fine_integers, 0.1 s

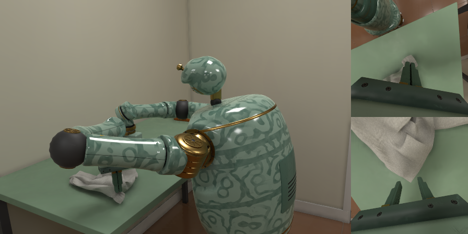R 539 -10 53, 0 -2 -100, 99 10 0, 42. L 401 225 56, -1 0 -100, 57 82 -1, 2. Base. Camera -308 953 548, 52 -82 -24, -85 -52 -5
53917,-993,5349,20971,23241,-181,4228,40101,22527,5627,-9307,-29918,51,162,0,0,0

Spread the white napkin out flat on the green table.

53893,-814,5129,20975,23238,-166,4228,40102,22530,5620,-9322,-29913,52,14,-2,23,1
